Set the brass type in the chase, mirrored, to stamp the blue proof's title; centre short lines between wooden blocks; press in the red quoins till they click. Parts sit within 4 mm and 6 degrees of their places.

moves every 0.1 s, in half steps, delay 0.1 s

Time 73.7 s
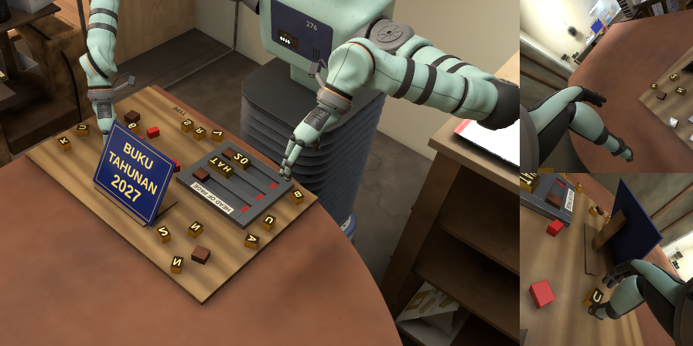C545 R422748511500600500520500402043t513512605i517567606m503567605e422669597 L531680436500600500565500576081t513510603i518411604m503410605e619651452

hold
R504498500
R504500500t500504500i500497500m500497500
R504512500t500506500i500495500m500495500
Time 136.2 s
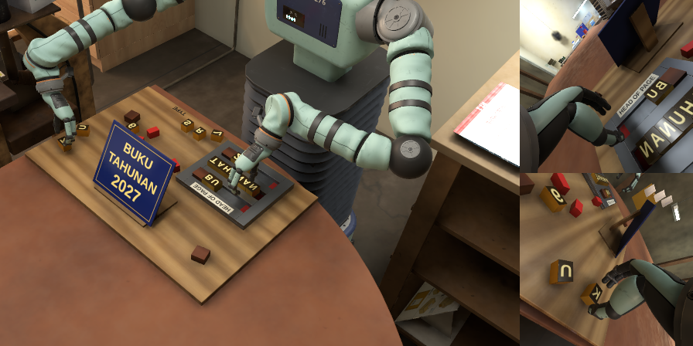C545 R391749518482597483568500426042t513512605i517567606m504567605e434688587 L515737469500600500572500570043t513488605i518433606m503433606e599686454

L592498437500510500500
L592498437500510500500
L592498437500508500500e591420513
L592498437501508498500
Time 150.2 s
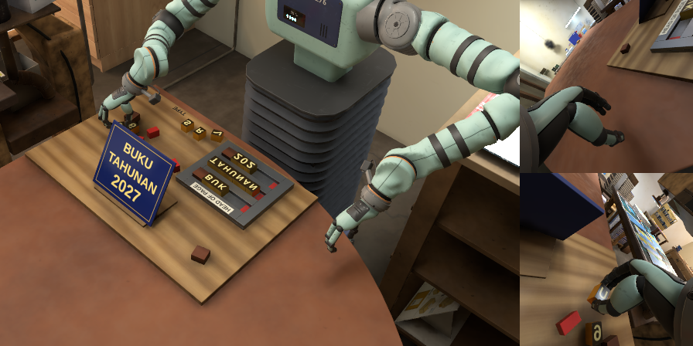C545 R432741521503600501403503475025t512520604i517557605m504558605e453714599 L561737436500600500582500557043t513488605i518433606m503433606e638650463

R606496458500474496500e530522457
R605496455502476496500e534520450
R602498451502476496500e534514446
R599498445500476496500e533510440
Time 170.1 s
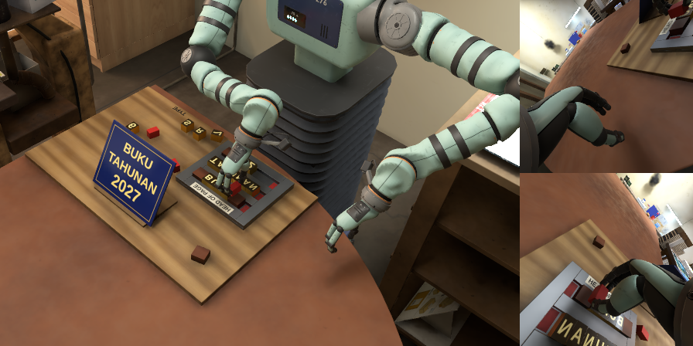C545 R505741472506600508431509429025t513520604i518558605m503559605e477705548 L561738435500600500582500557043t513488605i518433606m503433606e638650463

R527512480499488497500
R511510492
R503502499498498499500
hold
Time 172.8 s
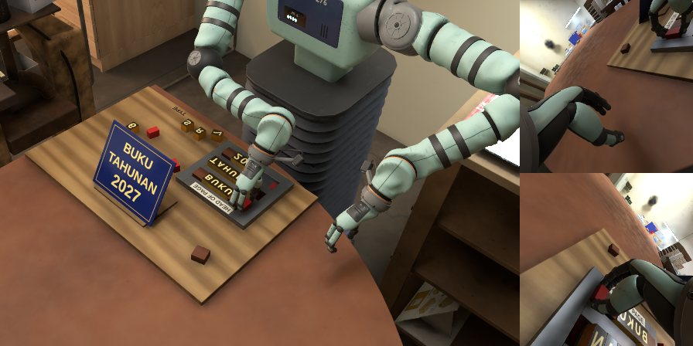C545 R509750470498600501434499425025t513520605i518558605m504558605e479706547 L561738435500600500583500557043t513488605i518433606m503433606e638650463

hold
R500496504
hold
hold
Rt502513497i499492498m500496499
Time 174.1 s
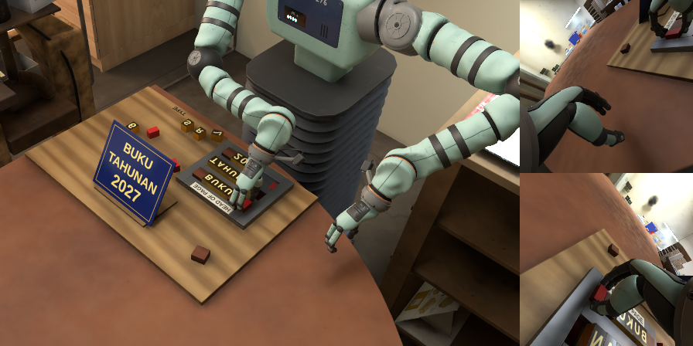C545 R509749470498600501434499424033t513516605i518562605m504562605e479706547 L561738435500600500583500557043t513488605i518433606m503433606e638650463

R498470504t499497500e495490493
R490474510499492502500
R475486520500480500500
R457494533501468498500
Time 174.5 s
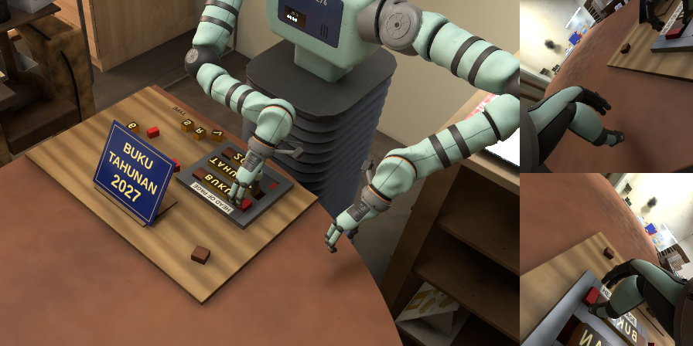C545 R508744471497600500438499421040t513513605i518565605m504565605e474705549 L561738435500600500583500557043t513488605i518433606m503433606e638650463

R440496547501456498500
R428498556501444498500
R422498562501438498500e384454582
R419496565501436498500e392440589
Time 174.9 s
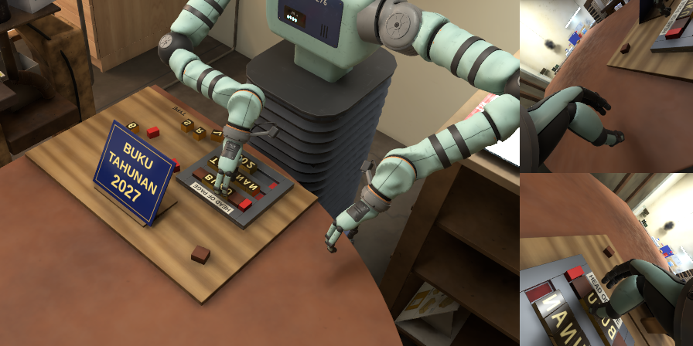C545 R494744481498600500470500404040t512513605i518565605m504565605e450699564 L561738435500600500583500556043t513488605i518433606m503433606e638650463

R418496567501434498500e408434589
R416498566501434498500
R420498563501436498500
R427498554501444498500
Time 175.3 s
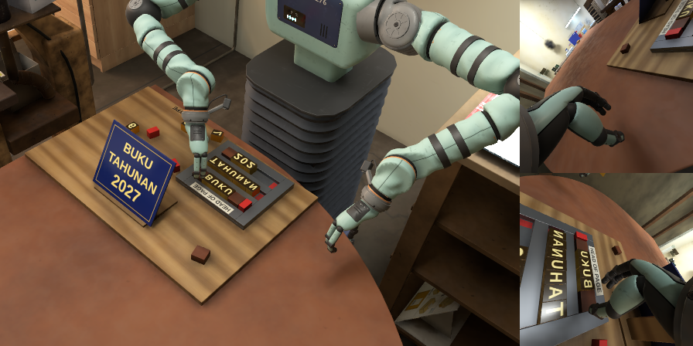C545 R476744496498600500520500402040t512513605i518565605m504565605e433684583 L561738436500600500583500556043t513488605i518433606m503433606e638650463

R439504544501456498500
R456516530501470498500
R473524520501482498500
R487516511500490500500
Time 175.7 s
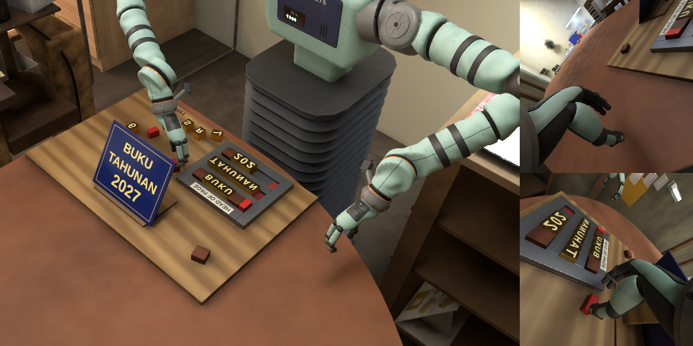C545 R464747504500600500548500412040t512513605i518565605m504565605e430677588 L561738436500600500582500557043t513488605i518433606m503433606e638650463

hold
hold
hold
R502500501
R501504498501500498500
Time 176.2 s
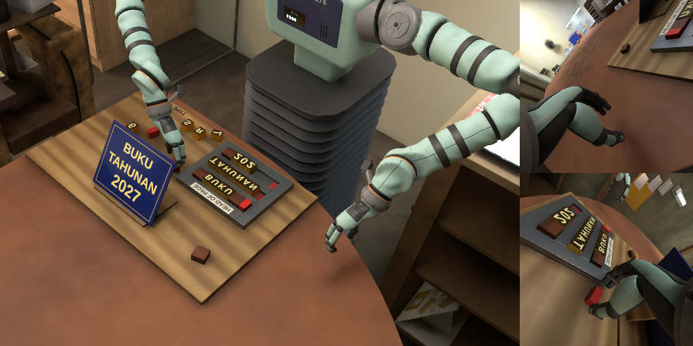C545 R463748504500600500550500414040t512513605i518565605m504565605e430678588 L561737436500600500583500557043t513488605i518433606m503433606e638650463

R501514498
R502520501
R501514503
hold
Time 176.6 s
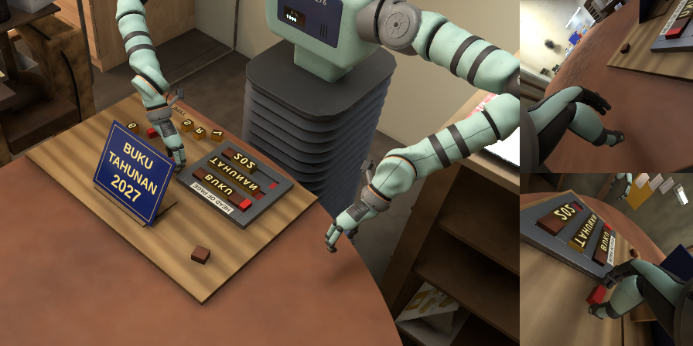C545 R463752504500600501550500414040t512513605i518565605m504565605e431680587 L561738435500600500583500557043t513488605i518433606m503433606e638650463

hold
hold
R503496504t500506500i500495500m499496500
R502496505499500502500
R500496504t500506500i500495500m500496500
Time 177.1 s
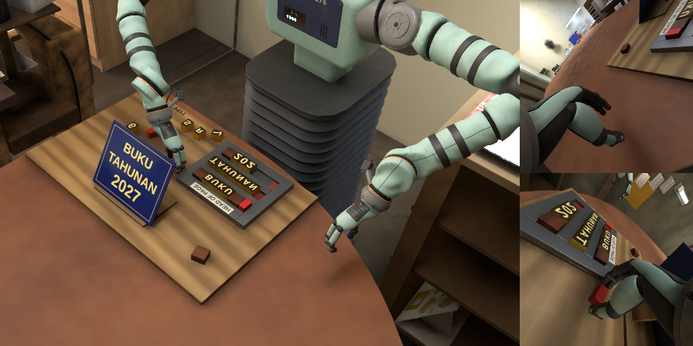C545 R464752504500600500550500414036t512515605i518563605m504564605e430680588 L561738435500600500582500557043t513488605i518433606m503433606e638650463

Rt500505500i500495500m500496500
Rt500505500i500495500m500496500
Rt500505500i500495500m500496501
Rt500502499i500499499m500501500
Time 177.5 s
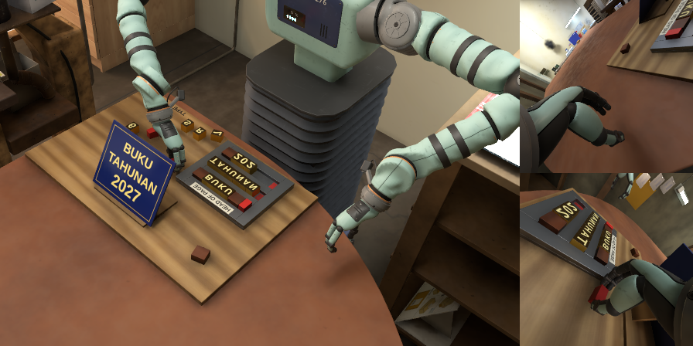C545 R463752504500600500550500414028t513519605i518559606m503560605e430680588 L561738436500600500582500557043t513488605i518433606m503433606e638650463

Rt501507498i499496498m500499499
Rt501512497i499493498m500497498
R501492503t501515496i499490498m500495498
R501470503m500496499
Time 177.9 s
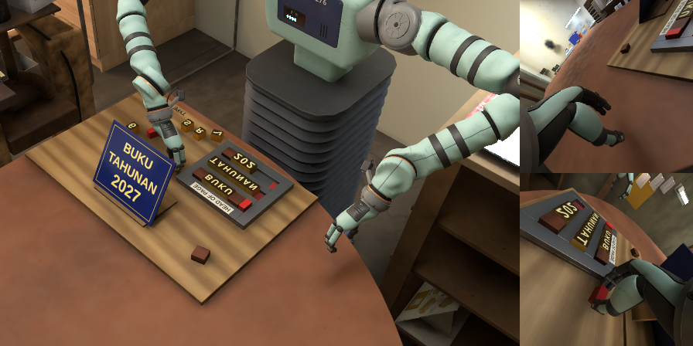C545 R463752504500600500550500414026t513520604i517559605m503560605e430680588 L561738435500600500583500557043t513488605i518433606m503433606e638650463

R504450500500502500500
R515448494500508500500t501513497
R529456489500518500500
R551474482504532502500
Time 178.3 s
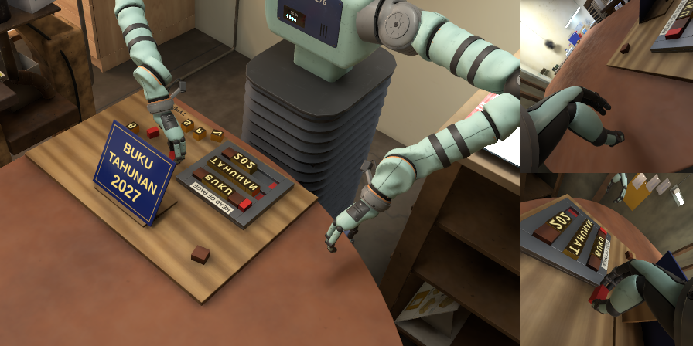C545 R466743503499600500546500411025t512521604i517558605m503560605e429675587 L561737436500600500582500557043t513488605i518433606m503433606e638650463

R570490472506544501500
R585496462504556500500
R592498457504562500500
R597496457504564500500
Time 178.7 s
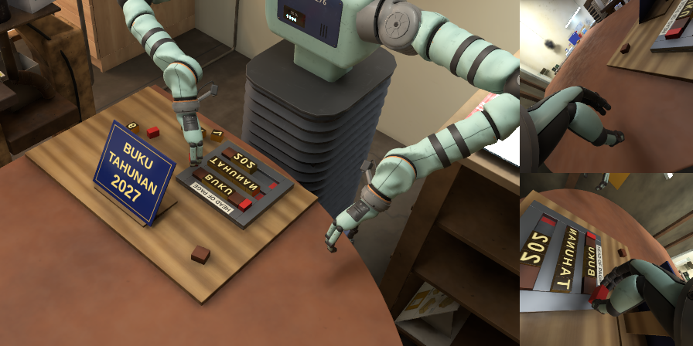C545 R482741496499600505512505401025t512521604i517558605m503559605e436685573 L561738436500600500582500557043t513488605i518433606m503433606e638650463

R598496458503566499500
R598496458503566499500
R596498459505564498500
R586498465505556498500
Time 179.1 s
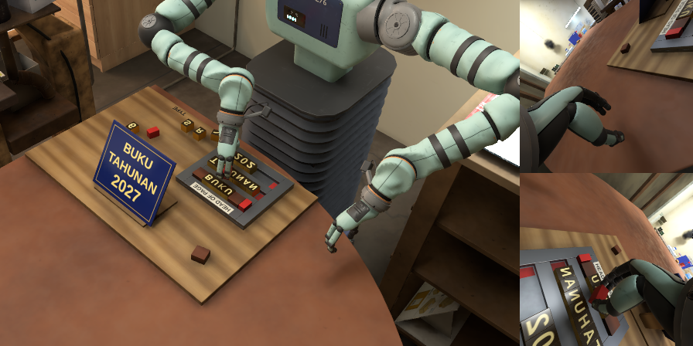C545 R503741486503600507463508407025t512521604i517558605m503559605e457695553 L561738435500600500582500557043t513488605i518433606m503433606e638650463

R570500472503544499500
R548508483501532498500
R530516491501520498500
R514510499500510500500
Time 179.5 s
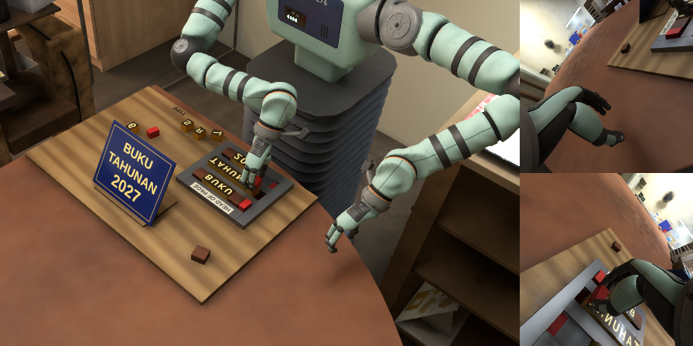C545 R517743480507599508436511424025t512521604i517558605m503559605e473699544 L561738435500600500582500557043t513488605i518433606m503433606e638650463

R504502502
Re497494496
hold
hold
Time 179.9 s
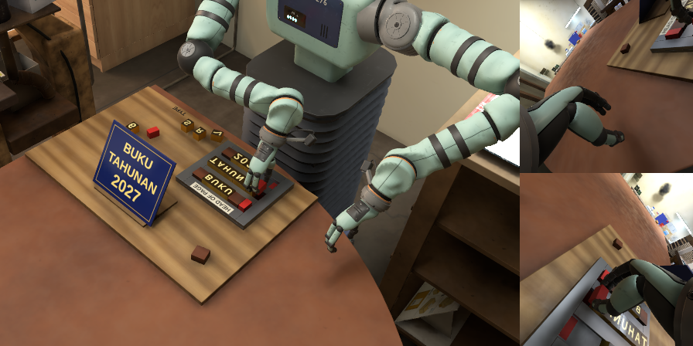C545 R518744480506599508435510425025t512521604i517558605m503559605e473699544 L561738435500600500583500557043t513488605i518433606m503433606e638650463

hold
R502496501
R502498501501502503500
R502504501
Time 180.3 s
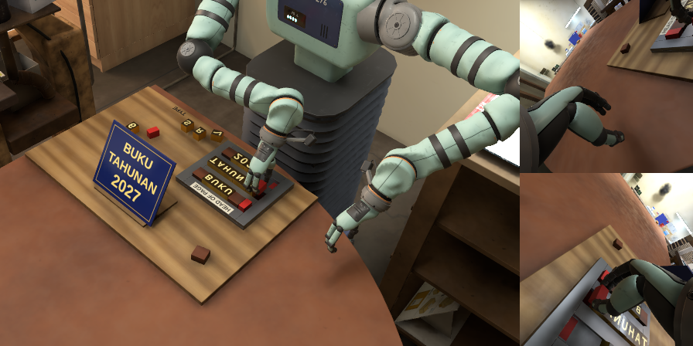C545 R518744480506599508434510425025t512521604i517558605m503559605e474699543 L561738435500600500582500557043t513488605i518433606m503433606e638650463

R499508502
R499508502
R501508503
R501508503
